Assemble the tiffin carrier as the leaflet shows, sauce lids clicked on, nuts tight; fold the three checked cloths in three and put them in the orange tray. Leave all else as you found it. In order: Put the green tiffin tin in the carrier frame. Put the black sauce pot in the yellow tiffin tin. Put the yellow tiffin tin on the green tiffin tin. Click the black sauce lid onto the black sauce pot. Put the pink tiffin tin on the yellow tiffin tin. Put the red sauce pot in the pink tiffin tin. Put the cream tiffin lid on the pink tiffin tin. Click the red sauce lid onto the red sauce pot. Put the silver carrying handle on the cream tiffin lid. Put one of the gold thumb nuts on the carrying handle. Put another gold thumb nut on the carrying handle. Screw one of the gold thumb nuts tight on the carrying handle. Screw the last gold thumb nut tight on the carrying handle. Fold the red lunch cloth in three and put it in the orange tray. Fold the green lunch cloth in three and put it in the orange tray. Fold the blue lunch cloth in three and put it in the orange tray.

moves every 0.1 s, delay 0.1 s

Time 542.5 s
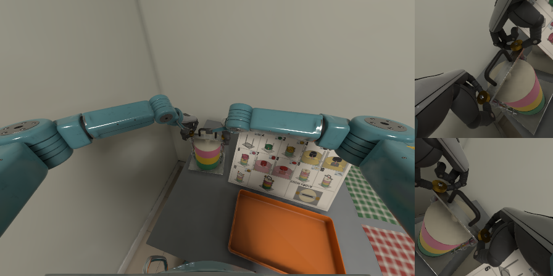C546 R520609354500600500501500600012t516528608i518566608m506545572e588555300 L482610361500600500452500412013t517473606i517434608m506455563e411555297 E500546

Rt497498499i503503499
Rt492500499i508500499
Rt487502500i512497500
Rt488504500i511495500
Rt493505500i506495500
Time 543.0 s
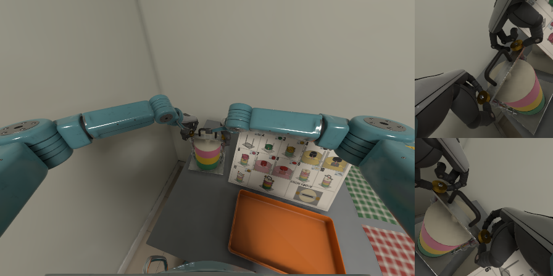C546 R520609354500600500501500600016t509525607i525568608m506545572e587555300 L482610361500600500452500412013t517473606i517434608m506455563e411555297 E500546

Rt499506499i500493499
Rt504507499i497492498
Rt506506500i496494499
hold
Rt505503499i496497499
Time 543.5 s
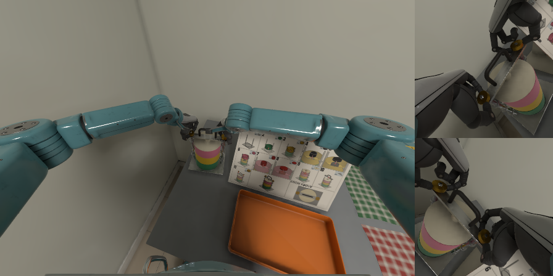C546 R520609354500600500501500600006t504531607i530560607m506545572e588555300 L482610361500600500452500412013t517473606i517434608m506455563e411555297 E500546

Rt506503498i495498498
Rt508502498i495498498
Rt508501498i494498498
Rt509501498i494497498
Rt508502498i494496498
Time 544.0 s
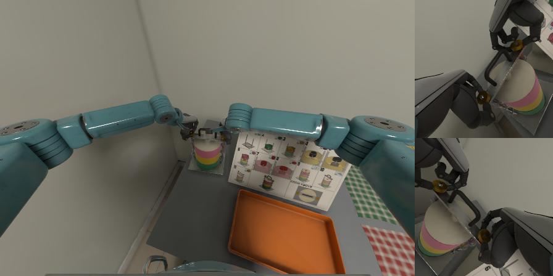C546 R520609354500600500501500600009t509530608i525564608m506545572e588555300 L482610361500600500452500412013t517473606i517434608m506455563e411555298 E500546

Rt508503498i496495498
Rt504498499i497499499
Rt503498499i499502500
Rt501497499i499504500
Rt499497499i502503500
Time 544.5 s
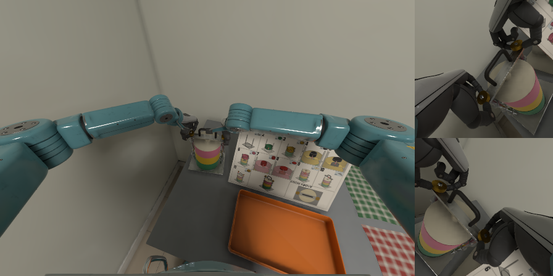C546 R520609354500600500501500600014t516527608i517566608m506545572e588555300 L482610361500600500452500412013t517473606i517434608m506455563e411555297 E500546

Rt494499499i506501499
Rt488501500i511498500
Rt486503500i512496500
Rt491504500i508495500
Rt497506499i502494499
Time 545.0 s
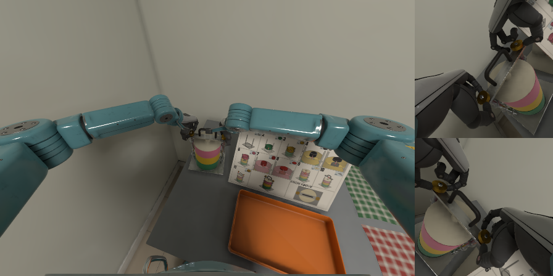C546 R520609354500600500501500600015t506526607i528567608m506545572e587555300 L482610361500600500452500412013t517473606i517434608m506455563e411555297 E500546

Rt503507499i498493498
Rt505508499i496493498
Rt505505500
Rt505504499i497497499
Rt506503499i496498499 Lt498496499
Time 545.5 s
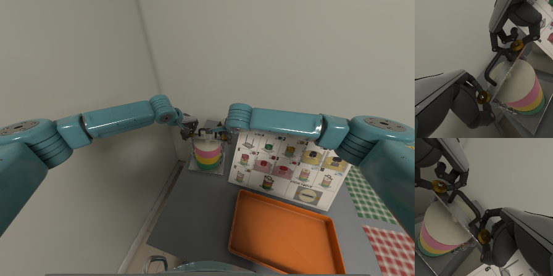C546 R520609354500600500501500600006t504531607i529560607m506545572e587555300 L482610361500600500452500412013t517473606i517434608m506455563e411555297 E500546

Rt507502499i495498499
Rt508501498i494498498
Rt509501498i494497498
Rt509502498i494496498
Rt508502498i495496498
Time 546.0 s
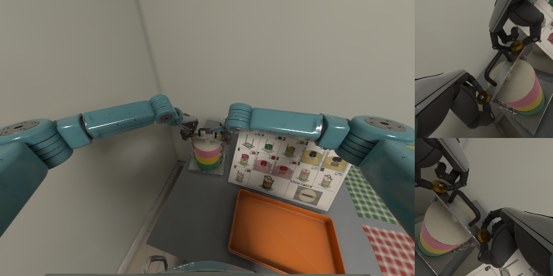C546 R520609354500600500501500600010t511530608i523565608m506545572e588555300 L482610361500600500452500412013t517473606i517434608m506455563e411555298 E500546

Rt507503497
Rt503498499i498500500
Rt502497499i499503500
Rt500496499i500504499
Rt496498499i504503499
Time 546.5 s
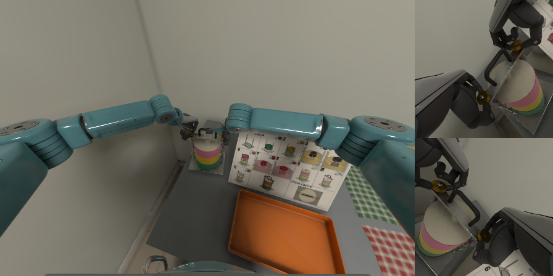C546 R520609354500600500501500600014t517526607i518567608m506545572e588555300 L482610361500600500452500412013t517473606i517434608m506455563e411555297 E500546

Rt490500500i509500500
Rt487503500i513496500
Rt488504500i510495500
Rt494505500i504494500
Rt501506499i499493499
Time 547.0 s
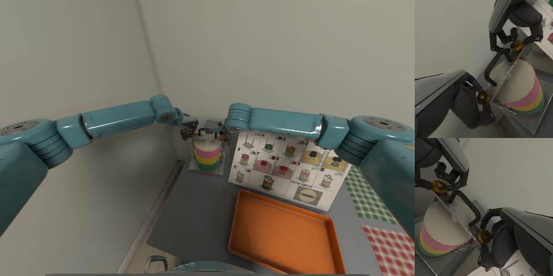C546 R520609354500600500501500600014t504527607i530566608m506545572e587555300 L482610361500600500452500412013t517473606i517434608m506455563e411555297 E500546

Rt505508499i497493498
Rt506506499i497494498
Rt505504499i497497499
Rt505503499i496497499
Rt506503499i495498499
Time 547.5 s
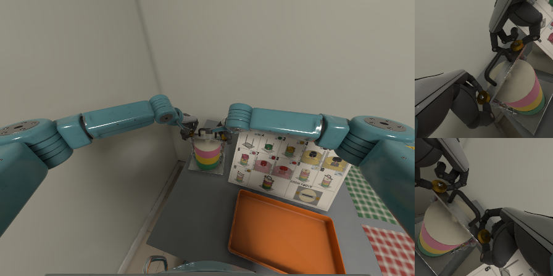C546 R520609354500600500501500600006t505531607i530560607m506545572e587555300 L482610361499600500452500412013t517473606i517434608m506455563e411555297 E500546

Rt508502498i495498498
Rt509501498i494498498
Rt509501498i493497498
Rt509502498i494496498
Ri496495498
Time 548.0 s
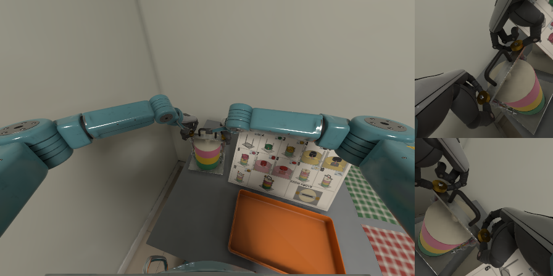C546 R520609354500600500501500600010t512529608i521566608m506545572e588555300 L482610361499600500452500412013t517473606i517434608m506455563e411555298 E500546

Rt504498499i498499500
Rt502497499i499502500
Rt501496499i499504499
Rt498498499i502503499
Rt493499500i507501500
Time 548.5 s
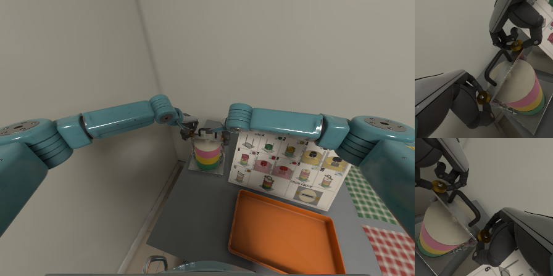C546 R520609354500600500501500600016t517525607i518568608m506545572e588555300 L482610361500600500452500412013t517473606i517434608m506455563e411555297 E500546

Rt488502500i512497500
Rt487504500i512495500
Rt492505500i507495500
Rt498506499i501494499
Rt503507499i497493499
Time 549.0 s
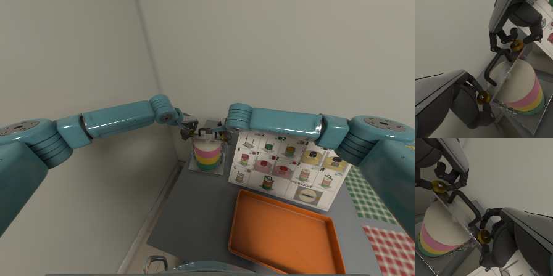C546 R520609354500600500501500600012t503528607i531565608m506545572e587555300 L482610361500600500452500412013t517473606i517434608m506455563e411555297 E500546

Rt505507499i496493498
Rt505505499i497496499
Rt506503499i497497499
Ri496498499
Rt508502498i495498498
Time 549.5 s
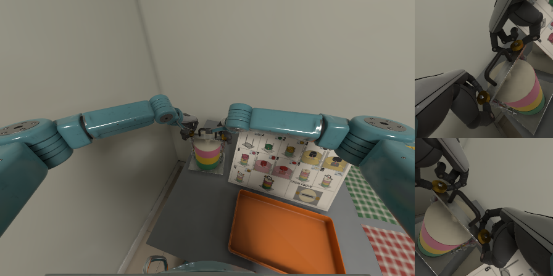C546 R520609354500600500501500600006t505531607i529561608m506545572e587555300 L482610361500600500452500412013t517473606i517434608m506455563e411555297 E500546

Rt508501498i494498498
Rt509501498i493497498
Rt509502498i494496498
Ri495495498
Rt506503498
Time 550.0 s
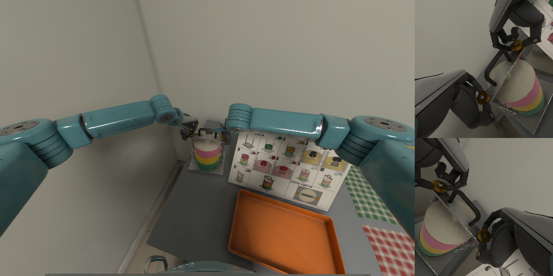C546 R520609354500600500501500600011t513529608i521566609m506545572e588555300 L482610361499600500452500412013t517473606i517434608m506455563e411555298 E500546

R499501501t502498499i498501499
Rt502496499i500504500
Rt500497499
Rt495498499i505502500
Rt489501500i510499500
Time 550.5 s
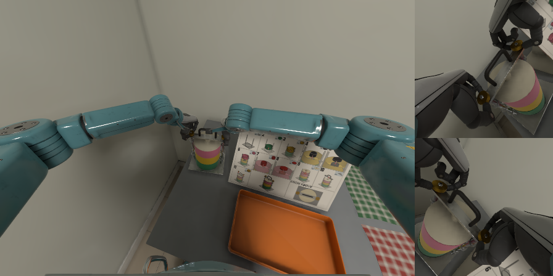C546 R520609354500600500501500600017t517525607i518569608m506545572e587555300 L482610361500600500452500412013t517473606i517434608m506455563e411555297 E500546

Rt486503500i513496499
Rt490505500i509495500
Rt496505499i503494499
Rt502507499i498493499
Rt504507499i496492498
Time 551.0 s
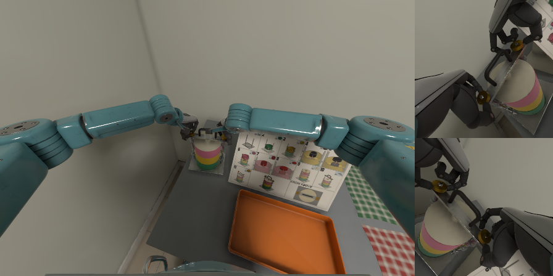C546 R520609354500600500501500600011t503529607i531564608m506545572e587555300 L482610361500600500452500412013t517473606i517434608m506455563e411555297 E500546

Rt505505500i497495499
Ri497497499 Lt500496498
Rt506503499i496498499
Rt507503498i495498498
Rt508502498i494498498
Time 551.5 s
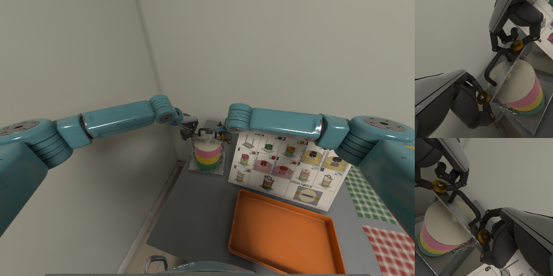C546 R520609354500600500501500600007t505531607i528561608m506545572e587555300 L482610361499600500452500412013t517473606i517434608m506455563e411555297 E500546

Rt509501498i494497498
Rt509501498i494496498
Rt508502498i495495498
Rt506503498
Rt503498499i498500499
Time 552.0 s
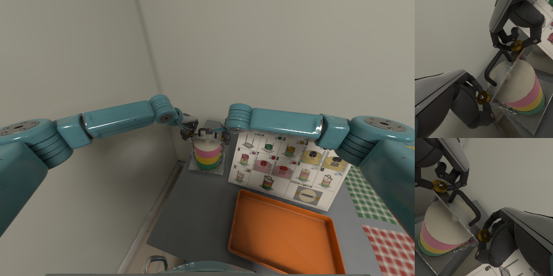C546 R520609354500600500501500600011t514529608i520566609m506545572e588555300 L482610361500600500452500412013t517473606i517434608m506455563e411555298 E500546

Rt502497499i499503499
Rt501497499i500504499
Rt497498499i503503500
Rt492500499i509500500
Rt487502500i512497500
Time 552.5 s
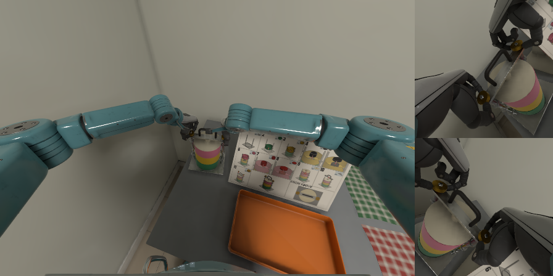C546 R520609354500600500501500600017t516525607i518569608m506545572e587555300 L482610361500600500452500412013t517473606i517434608m506455563e411555297 E500546

Rt488504500i511495500
Rt493504500i505494500
Rt499506499i500493499
Rt504507499i497493498
Rt505506500i496494499
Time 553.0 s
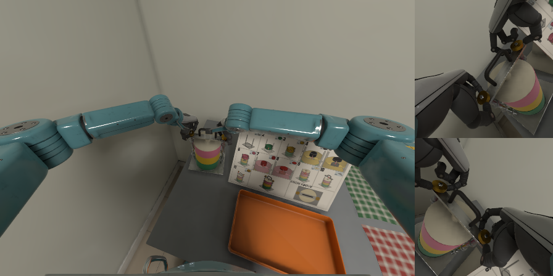C546 R520609354500600500501500600008t503530606i530562607m506545572e587555300 L482610361500600500452500412013t517473606i517434608m506455563e411555297 E500546

Rt505505500
Rt505503499i496497499
Rt507503498i496498498
Rt508502498i495498498
R500501501t509501498i494498498
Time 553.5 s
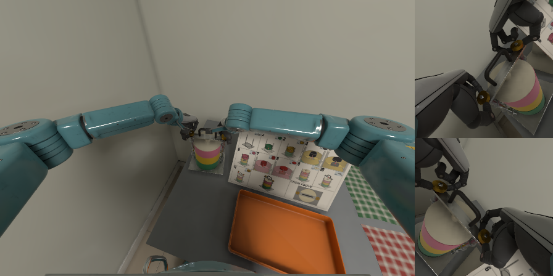C546 R520609354500600500501500600007t506531607i528562608m506545572e588555300 L482610361500600500452500412013t517473606i517434608m506455563e411555297 E500546

Rt509501498i494497498
Rt508502498i494496498
Rt507503498i495495498
Rt503498499i496499499
Rt502497499i498502499
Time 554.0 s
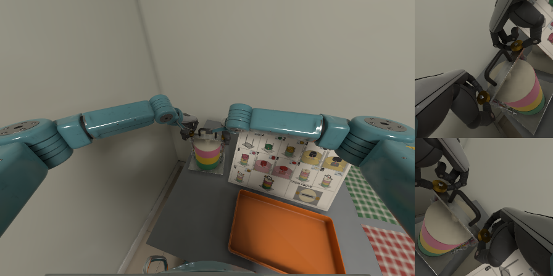C546 R520609354500600500501500600012t516528608i518566608m506545572e588555300 L482610361500600500452500412013t517473606i517434608m506455563e411555298 E500546

Rt501497499i500504499
Rt499498499i502503500
Rt494499499i506501500
Rt489501500i511498500
Rt487503500i513495500
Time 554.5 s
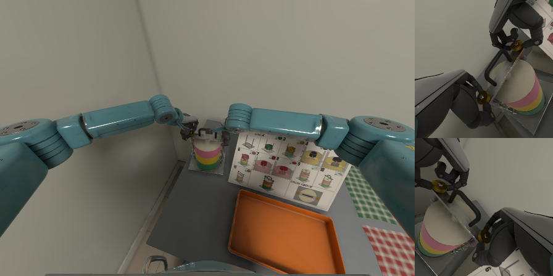C546 R520609354500600500501500600017t515525607i520569608m506545572e587555300 L482610361500600500452500412013t517473606i517434608m506455563e411555297 E500546

Rt491504500i508495500
Rt497506500i502494500
Rt502507500i497493499
Rt505508499i496493498
Rt505505499
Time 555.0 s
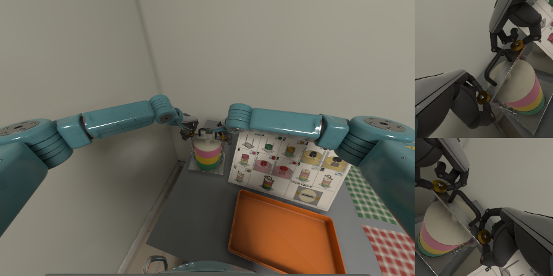C546 R520609354500600500501500600008t503530607i530562608m506545572e587555300 L482610361500600500452500412013t517473606i517434608m506455563e411555297 E500546

Rt505504499i497497499
Rt506503499i496498499
Rt507503498i495498498
Rt508502498i494498498
Rt509501498i494497498
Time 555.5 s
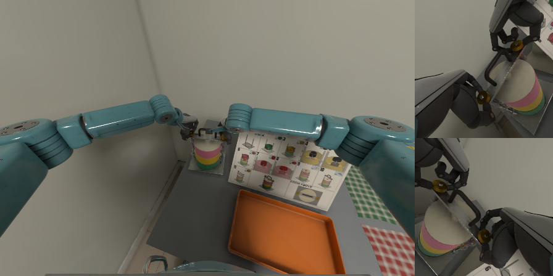C546 R520609354500600500501500600007t506531608i527563608m506545572e588555300 L482610361500600500452500412013t517473606i517434608m506455563e411555297 E500546

Rt509502498i494496498
Rt508502498i495495498
Rt506503497
Rt503498498i498500499
Rt502497499i499504499
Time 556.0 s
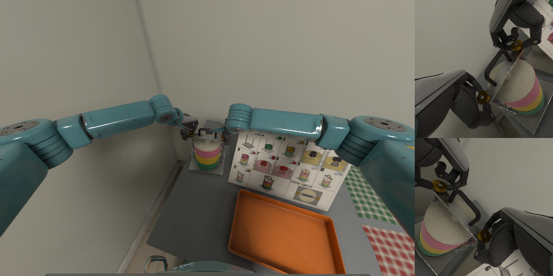C546 R520609354500600500501500600012t516528608i519566609m506545572e588555300 L482610361500600500452500412013t517473606i517434608m506455563e411555297 E500546

Rt501497499
Rt496498500i504503500
Rt490500500i509499500
Rt486502500i512496500
Rt488504500i510495500
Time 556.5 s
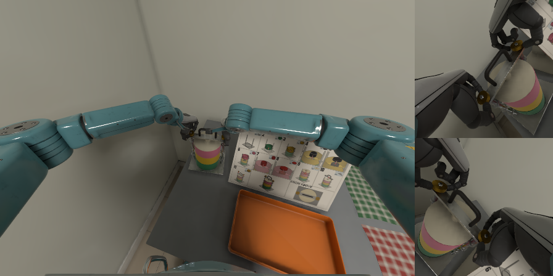C546 R520609354500600500501500600017t513525607i522569608m506545572e587555300 L482610361500600500452500412013t517473606i517434608m506455563e411555297 E500546

Rt494505500i504494500
Rt501507499i499493499
Rt505508499i497492498
Rt506506499i497495498
Rt505504499i497497499
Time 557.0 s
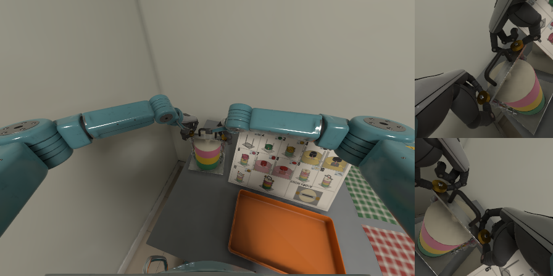C546 R520609354500600500501500600006t504531607i530560607m506545572e588555300 L482610361500600500452500412013t517473606i517434608m506455563e411555297 E500546

Rt506503499i496497499
Rt507503499i495498499
Rt508502498i495498498
Rt509501498i494497498
Rt509502497i494497497
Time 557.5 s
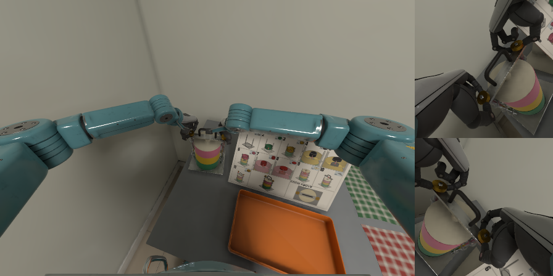C546 R520609354500600500501500600008t507531608i526563609m506545572e588555300 L482610361500600500452500412013t517473606i517434608m506455563e411555298 E500546

Rt508502498i494496498
Rt507503498
Rt504498499i497499500
Rt502497499i498502500
Rt501496499i499504500
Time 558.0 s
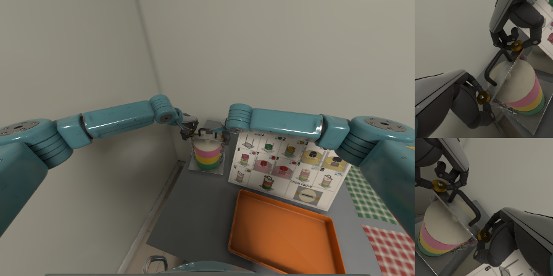C546 R520609354500600500501500600012t516528608i518566608m506545572e588555300 L482610361500600500452500412013t517473606i517434608m506455563e411555297 E500546

Rt498498499i502503499
Rt493500499i508501499
Rt488502500i512497500
Rt487503500i512495500
Rt492504500i507495500
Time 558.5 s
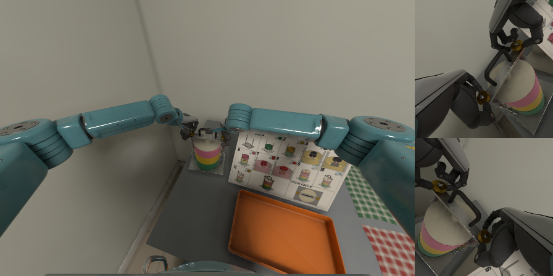C546 R520609354500600500501500600016t510525606i525569608m506545572e587555300 L482610361500600500452500412013t517473606i517434608m506455563e411555297 E500546

Rt498506500i501494499
Rt503507499i497493498
Rt505507499i496493498
Rt505505499
Rt505504499i496497499
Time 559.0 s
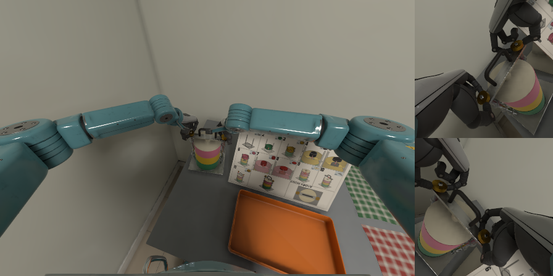C546 R520609354500600500501500600006t504531607i530560607m506545572e587555300 L482610361500600500452500412013t517473606i517434608m506455563e411555297 E500546

Rt506503499i495498499
Rt507502499i494498499
Rt508502498i494498498
Rt509502498i494497498
Rt509502498i495496498
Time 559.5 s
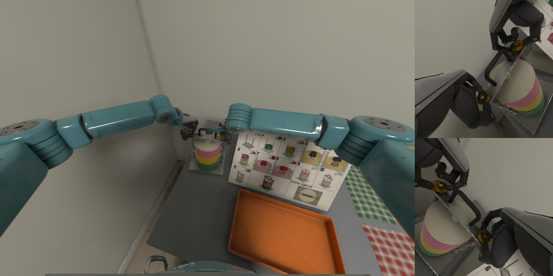C546 R520609354500600500501500600009t509530608i524565609m506545572e588555300 L482610361500600500452500412013t517473606i517434608m506455563e411555298 E500546

Rt508502497i496495498
Rt506503497
Rt503498498i498501499
Rt501496499i499504499
Rt500497499i501504499
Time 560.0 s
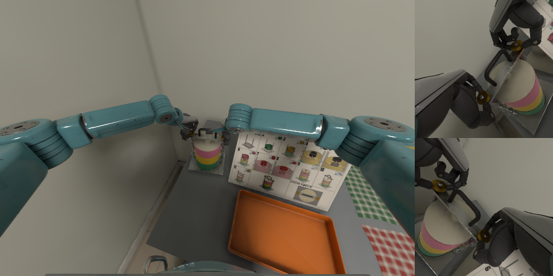C546 R520609354500600500501500600013t517527607i518566608m506545572e588555300 L482610361500600500452500412013t517473606i517434608m506455563e411555297 E500546

Rt495498500i505502500
Rt489501500i510499500
Rt486503500i512495500
Rt490504500i509495500
Rt496505500i503494500
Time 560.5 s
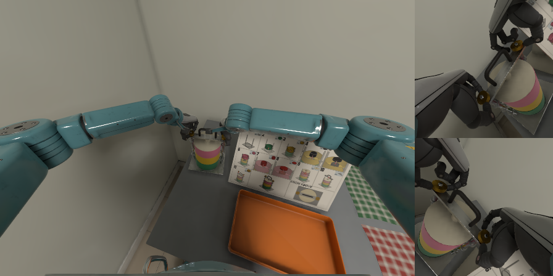C546 R520609354500600500501500600014t505526607i529567608m506545572e587555300 L482610361500600500452500412013t517473606i517434608m506455563e411555297 E500546

Rt502507499i499493499
Rt504508499i496493499
Rt505506499
Rt505504499i497497499
Rt506503499i496497499
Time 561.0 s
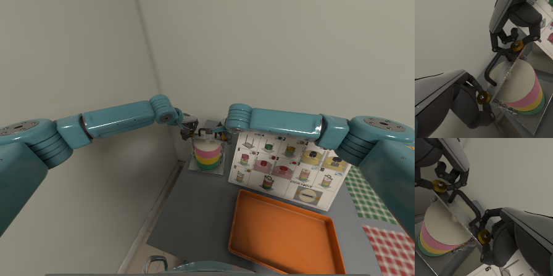C546 R520609354500600500501500600006t504531607i529560608m506545572e587555300 L482610361500600500452500412013t517473606i517434608m506455563e411555297 E500546

Rt507503498i495498498
Rt508502498i494498498
Rt509501498i494497498
Rt509502498i494496498
Rt508502498i495495498
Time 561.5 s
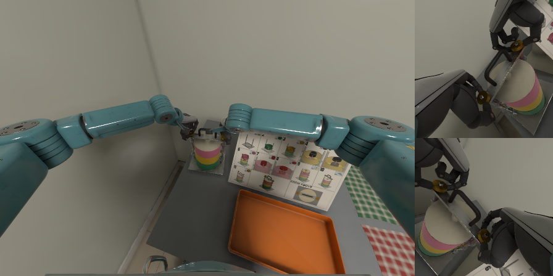C546 R520609354500600500501500600009t510530608i524565609m506545572e588555300 L482610361500600500452500412013t517473606i517434608m506455563e411555298 E500546

Rt506503497
Rt503498499i497500499
Rt502497499i499503499
Rt501497499i500504499
Rt497498499i503503500
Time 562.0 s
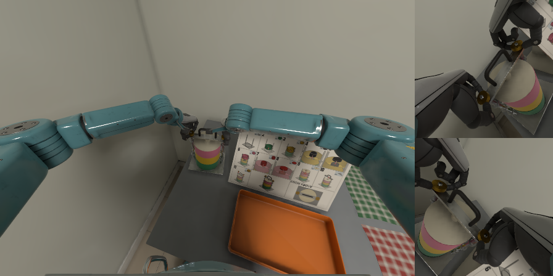C546 R520609354500600500501500600014t517526607i517567608m506545572e588555300 L482610361500600500452500412013t517473606i517434608m506455563e411555297 E500546

Rt491500499i508500500
Rt487502500i512497500
Rt488504500i511495500
Rt493505500i505495500
Rt499506499i500494499
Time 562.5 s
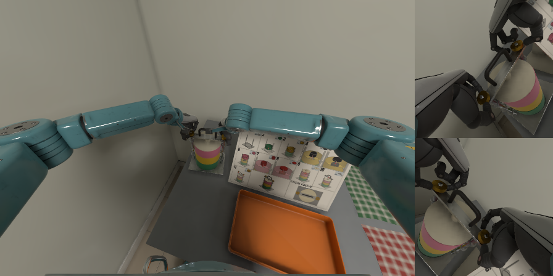C546 R520609354500600500501500600013t504527607i531566608m506545572e587555300 L482610361500600500452500412013t517473606i517434608m506455563e411555297 E500546

Rt504507499i497492498
Rt506506500i497494499
Rt505504500i497496499
Rt505503499i496497499
Rt506503498i495498498
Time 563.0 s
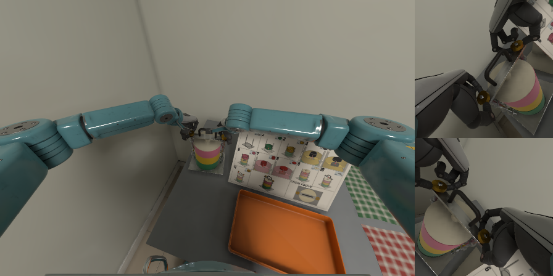C546 R520609354500600500501500600006t504531607i529561608m506545572e588555300 L482610361500600500452500412013t517473606i517434608m506455563e411555297 E500546

Rt508502498i495498498
R500501501t509501498i494498498
Rt509501498i494497498
Rt508502498i494496498
Rt507502498
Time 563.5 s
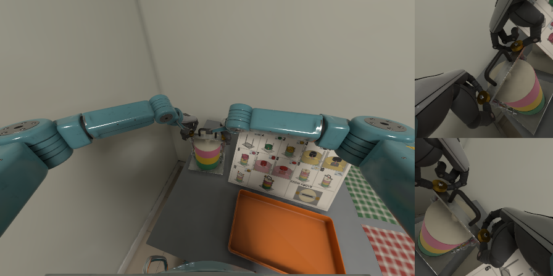C546 R520609354500600500501500600010t511530608i523565608m506545572e588555300 L482610361500600500452500412013t517473606i517434608m506455563e411555298 E500546

Rt504498499i497499499
Rt502497499i498501500
Rt501496499i499504500
Rt500497500i502503500
Rt495499500i507502500
